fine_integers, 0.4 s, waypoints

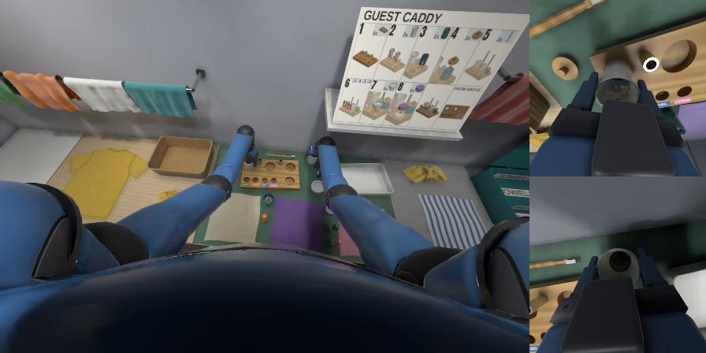R 706 -235 69, 42 0 -91, 0 -100 1, 66. L 620 127 83, 0 0 -100, -42 -91 0, 66. Base. Camera 95 5 902, 47 3 -88, 7 -100 0
70609,-23534,6866,30627,57,6785,6560,61988,12672,8328,-30642,6757,28,6637,0,0,0

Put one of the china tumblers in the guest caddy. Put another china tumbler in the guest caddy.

70617,-23561,6834,30618,59,6786,6084,62013,12667,7742,-30640,6751,-8,8237,-15,-11,-1
